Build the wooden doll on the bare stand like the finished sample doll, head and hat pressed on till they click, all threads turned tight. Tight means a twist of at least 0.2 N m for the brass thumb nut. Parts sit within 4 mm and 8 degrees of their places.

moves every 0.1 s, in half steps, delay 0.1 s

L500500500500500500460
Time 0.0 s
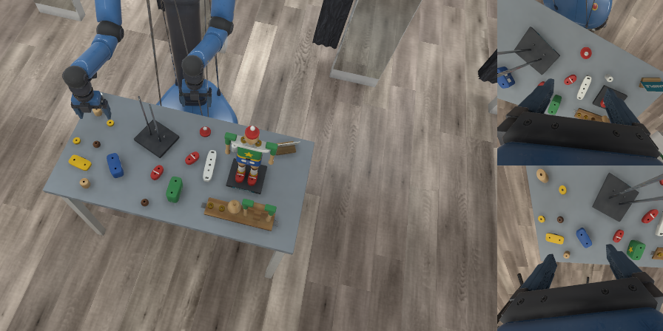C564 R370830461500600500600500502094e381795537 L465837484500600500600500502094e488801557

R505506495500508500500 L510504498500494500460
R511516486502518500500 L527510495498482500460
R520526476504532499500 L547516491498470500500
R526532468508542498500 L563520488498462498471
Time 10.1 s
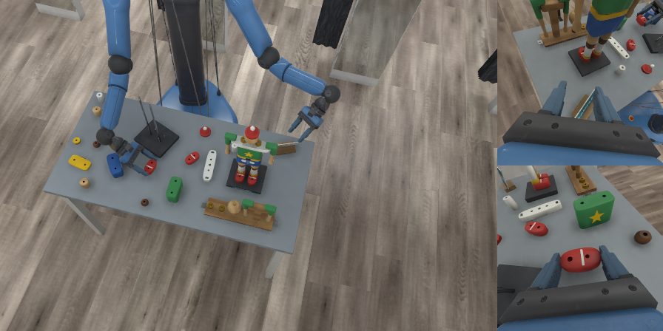C564 R410895442576561476470499405071e378836530 L568863464445569454436500577051e539828541

R388464542504438522500
R382470545502436522500
R381480546498436523500
R381490546496436521500
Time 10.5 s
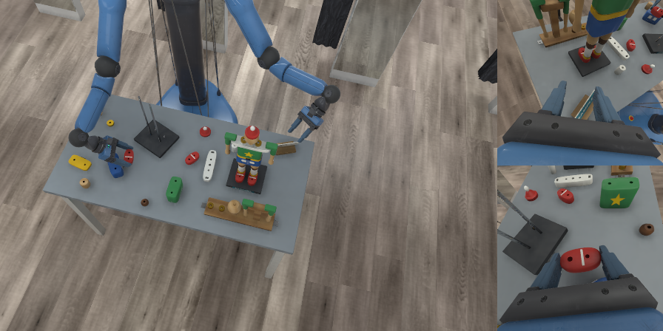C564 R389889450570571506509499400071e370828521 L568863464445569454436500577051e539828541

R381496546494436522500
R381504546492436520500
R381512546489436518500
R382516545487436517500
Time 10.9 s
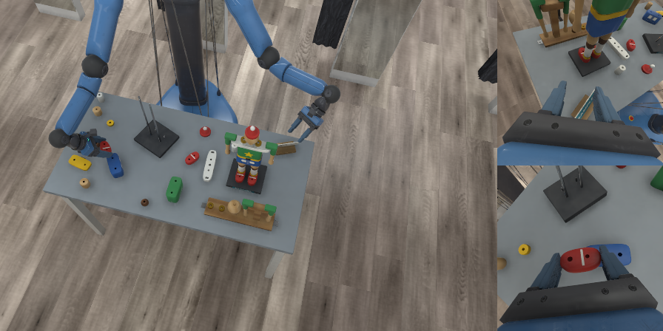C564 R360888461546582533558499419071e360818513 L568863464445569454436500577051e539828541

R382516545485434515500
R382514545486434511500
R384510543489434508500
R386502541493432505500
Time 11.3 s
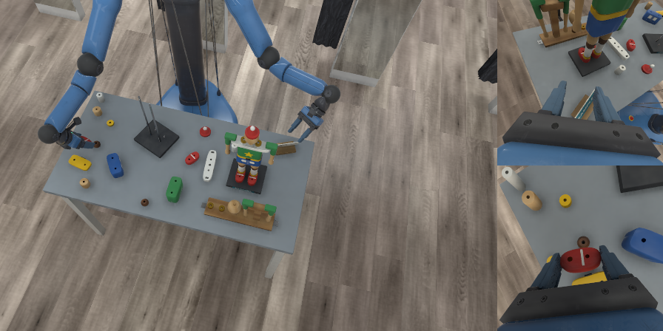C564 R334892470521589540589499455071e356820517 L568863464445569454436500577051e539828541

R388492540496432503500
R389478538502432502500
R391466535509432502500
R394450533513432504500
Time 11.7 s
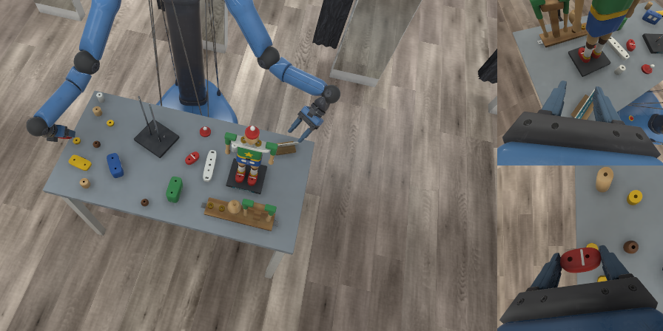C564 R310889479498590543600500504071e351821520 L568863464445569454436500577051e539828541

R402436529515434505500
R412424527518436507500
R422414527518436511500
R430402528519436515500
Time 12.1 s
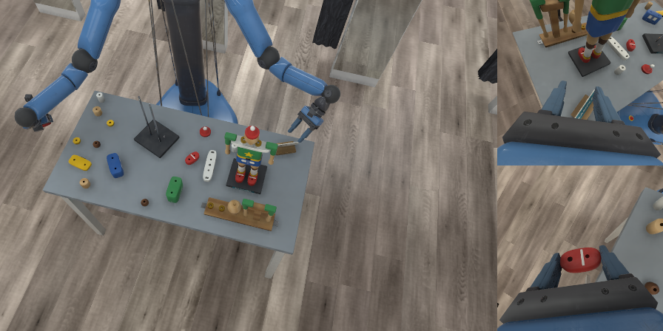C564 R289874485473584546586500551071e351824525 L568863464445569454436500577051e539828541

R440394528520436517500
R452388528518438519500
R465382527516440521500
R476378525513440524500
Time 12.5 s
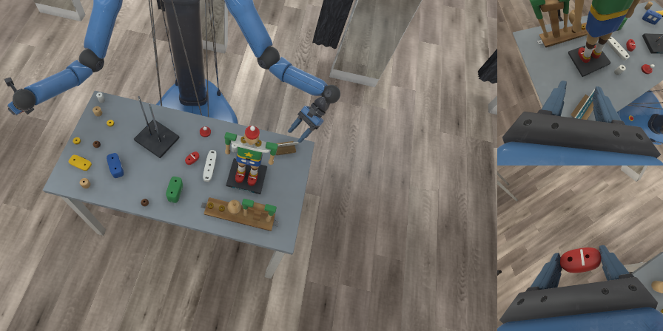C564 R277851491443574536554501584071e356832533 L568863464445569454436500577051e539828541

R487378525510442522500
R494388524508450521500
R500402518506458519500
R503424514503468516500
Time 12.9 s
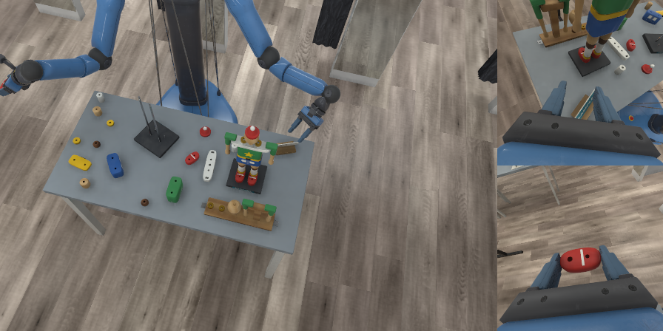C564 R275826496422561513517501599071e360837541 L568863464445569454436500577051e539828541

R506446509502476510500
R503470506501486506500
R500490502
hold
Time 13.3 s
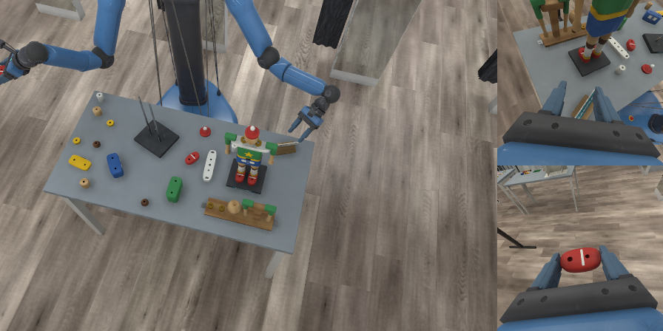C564 R276816498417556501502500600071e360838543 L568863464445569454436500577051e539828541

hold
hold
B501504500
B501510500
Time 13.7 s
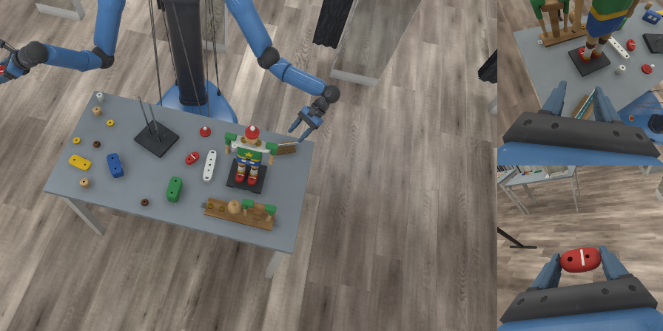C564 R276816498417556501502500600071e361838542 L568863464445570454436500577051e539828541

B502517500
B503524500
B505531500
B506537500
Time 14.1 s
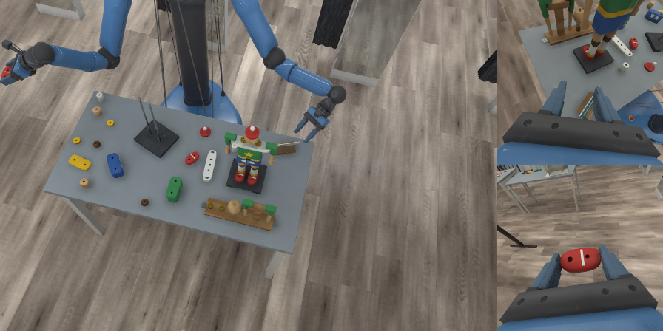C564 R284816497417556501502500600071e367838542 L576863463445570454436500577051e545828541

B506542500
B507547500
B507552500
B508557500
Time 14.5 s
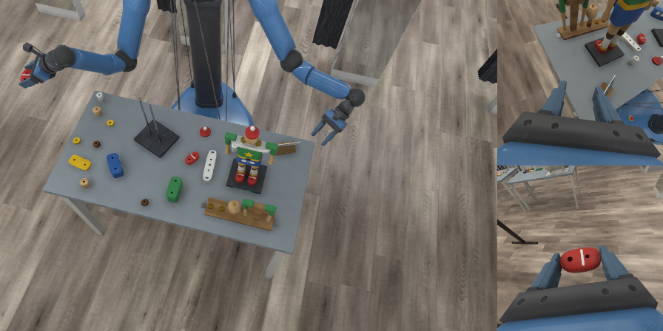C564 R306816494417556501502500600071e391838539 L599863460445570454436500577051e570828537

B509560500
B509563499
B509565499
B510567500
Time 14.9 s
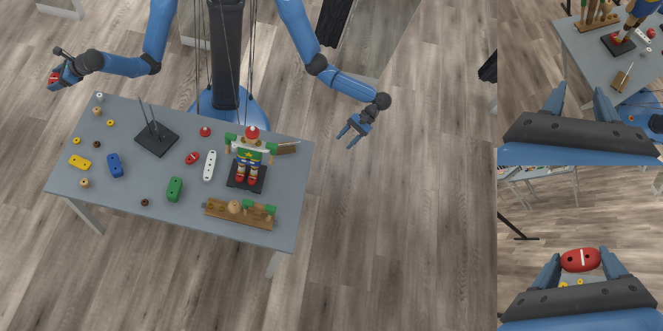C564 R331816491417556502502500600071e412838536 L623863457445570454436500577051e590828535

B510567500
B509567500
B509566500
B510566500
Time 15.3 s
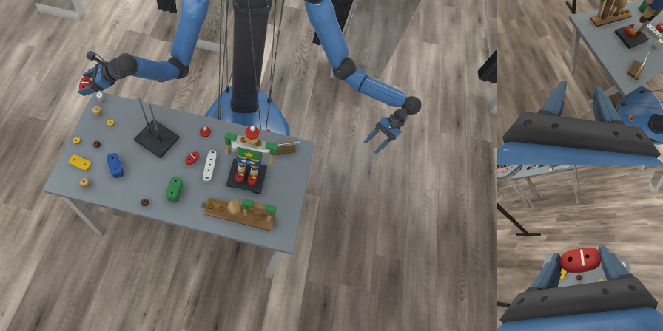C564 R364816487417556502502500600071e449838531 L657863453445569454436500577051e627828530

B509564500
B508560500
B508556500
B508553500
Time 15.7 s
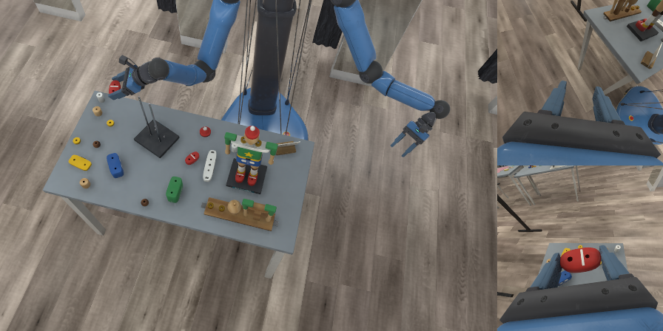C564 R389816484417555502502500600071e470838529 L681863449445569454436500577051e648828527

B507548500
B506543499
B506537500
B505531500
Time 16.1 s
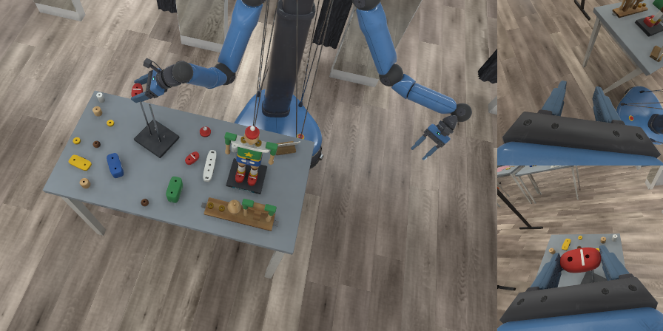C564 R411816481417555502502500600071e495838525 L703863446445569454436500577051e674828524

B503524500
B502518500
B502511500
hold
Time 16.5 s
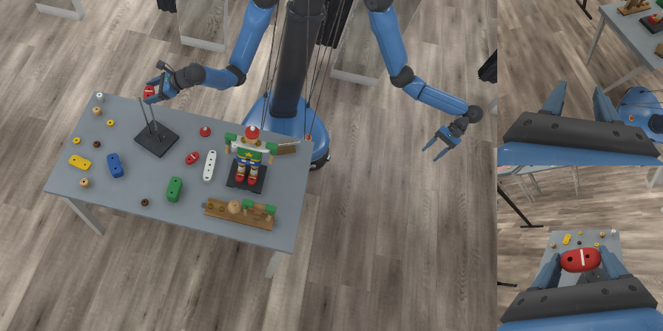C564 R420815480417555502502500600071e504838524 L712863445445569454436500577051e682828523

hold
hold
hold
hold
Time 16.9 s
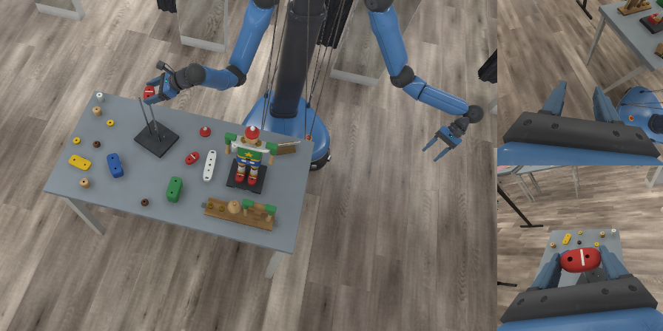C564 R419816480417556502502500600071e504838524 L711863445445570454436500577051e682828523

hold
hold
hold
hold
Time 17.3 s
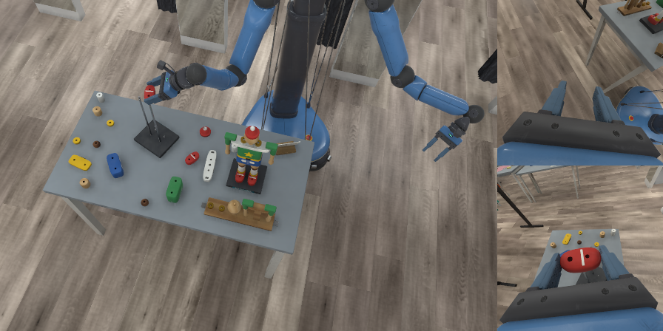C564 R419816480417556502502500600071e504838524 L712863445445569454436500577051e682828523

R495510505500510502500
R491516508501524504500
R496512509501536504500
R502506508500542500500
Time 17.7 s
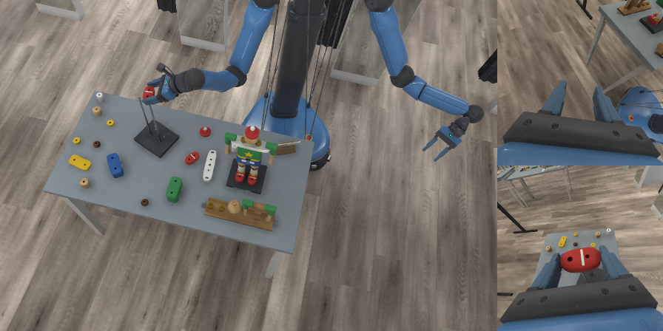C564 R418818481417554515518500598071e504837522 L711863445445569454436500577051e682828523

R504506507500548498500
R504508509500550498500
R504514509500544498500
R504520507498534498500
